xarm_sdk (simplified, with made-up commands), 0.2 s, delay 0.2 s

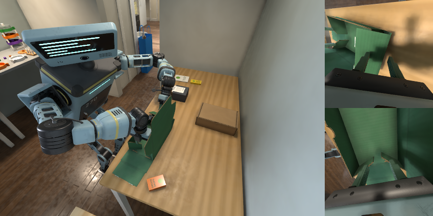R 513 -117 81, 1 1 -100, 100 5 1, 59. L 497 149 85, 1 -51 -86, 1 86 -51, 52. Base. Camera 812 -508 780, -32 67 -67, 90 43 1
right.set_servo_cartesian([512.9, -117.3, 81.3, 179.2, -0.4, 92.7])
right.set_gripper_position(456)
left.set_servo_cartesian([497.3, 148.9, 84.8, -149.1, 0.7, 179.9])
left.set_gripper_position(401)
base.move(0.0, 0.0, 0.0)

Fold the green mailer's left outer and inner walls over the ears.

right.set_servo_cartesian([510.7, -117.2, 71.7, 180.0, -0.6, 92.9])
right.set_gripper_position(455)
left.set_servo_cartesian([498.4, 130.0, 80.8, -156.6, 0.7, 179.8])
